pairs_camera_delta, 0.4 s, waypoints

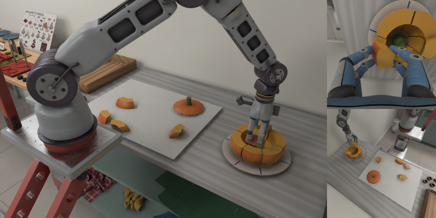R 335 97 977, 1 86 52, 49 -45 74, 34, tips 19 -25 146, 18 25 146, -18 24 146, -18 -25 146. Base. Camera 751, -2 -84 -54

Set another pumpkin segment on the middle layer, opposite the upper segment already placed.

position x=+0 y=+21 z=+14 rotation rx=-2.8 ry=-1.4 rz=+1.4 grip=-15 thumb thumb_x=+0 thumb_y=+14 thumb_z=-5 index index_x=+0 index_y=-17 index_z=-5 middle middle_x=+0 middle_y=-16 middle_z=-4 ring ring_x=+0 ring_y=+19 ring_z=-6
